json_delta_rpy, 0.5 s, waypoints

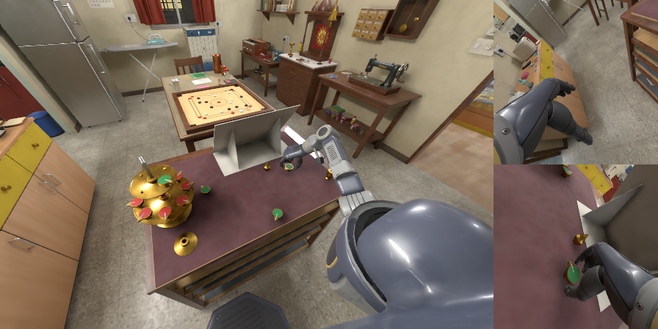R 536 -467 861, 12 -8 -99, 57 82 0, 33, tips 15 13 124, 15 80 125, 6 43 74, -10 40 66, -21 40 59. L 430 556 984, 0 0 -100, -100 -9 0, 96, tips 15 12 123, 21 -106 124, 4 -106 125, -13 -107 122, -28 -104 102. Base. Head -25 45. Camera 107 -34 1446, 64 -30 -71, -42 -91 0

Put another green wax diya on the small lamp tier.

{"right": {"position": {"x": -0.3, "y": -0.2, "z": -0.1}, "rotation": {"roll": 0.0, "pitch": -0.1, "yaw": 0.0}, "grip": 0.25, "thumb": {"thumb_x": 0.1, "thumb_y": 6.5, "thumb_z": 0.0}, "index": {"index_x": 0.0, "index_y": -7.7, "index_z": 0.0}, "middle": {"middle_x": 0.3, "middle_y": 0.2, "middle_z": -0.2}, "ring": {"ring_x": 0.0, "ring_y": 0.2, "ring_z": -0.3}, "little": {"little_x": 0.3, "little_y": 0.0, "little_z": 0.1}}, "left": {"position": {"x": -0.1, "y": -0.2, "z": 0.2}}, "base": {"forward": 0.0, "left": 0.1, "turn_left": 0.0}}
